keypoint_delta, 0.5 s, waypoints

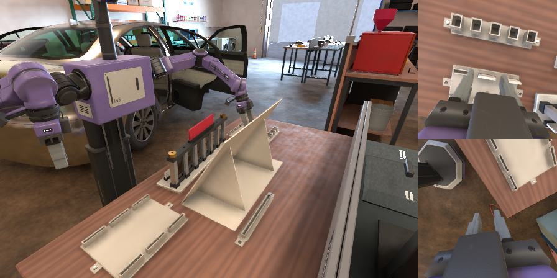R -402 326 523, 0 100 0, 53 0 -85, 29. L 215 474 1140, 31 93 -20, -56 1 -83, 56. Base. Camera 537, 0 45 89, 100 1 0

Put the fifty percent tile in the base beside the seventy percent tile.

R500500499500500502500500502 L500528498 B501500500
